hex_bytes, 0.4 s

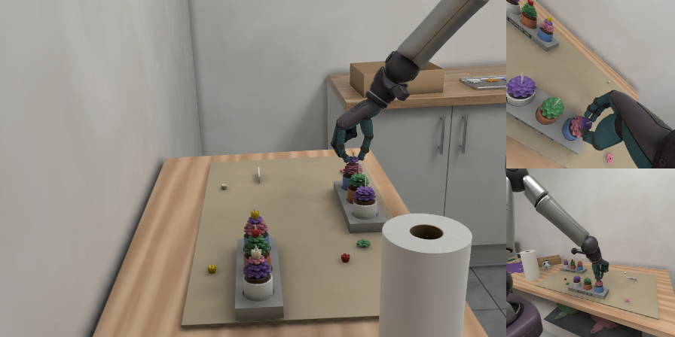R 217 461 1257, 0 100 0, -100 0 -3, 20, tips 15 29 124, 24 65 126, 7 63 125, -10 43 56, -22 41 51. Base. Camera 575, -2 36 93, 100 5 0

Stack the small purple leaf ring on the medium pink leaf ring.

805801809800800800AB57F175F8127FE88480B80186E80A7FE7FA819800800800800800800
